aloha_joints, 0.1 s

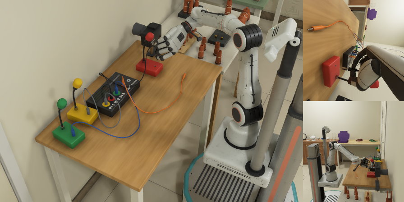R joints 37 10 101 -83 -107 33, 603 -105 121, 79 28 -55, -34 94 0, 0, tips 24 50 155, 29 78 157, 9 64 89, -14 61 79, -31 60 72. Torso joints 246. Base. Camera -146 1281 1266, 35 -64 -69, -88 -48 0
[0.647, 0.174, 1.771, -1.450, -1.865, 0.568, 0.00, 0.024, 0.050, 0.155, 0.029, 0.078, 0.157, 0.009, 0.064, 0.089, -0.014, 0.061, 0.079, -0.031, 0.060, 0.072, 0.246, 0.000, 0.000, 0.000]

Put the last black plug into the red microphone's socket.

[0.644, 0.186, 1.798, -1.461, -1.836, 0.519, 0.00, 0.026, 0.061, 0.149, 0.029, 0.067, 0.150, 0.009, 0.064, 0.089, -0.015, 0.061, 0.079, -0.030, 0.059, 0.072, 0.246, 0.000, 0.000, 0.000]
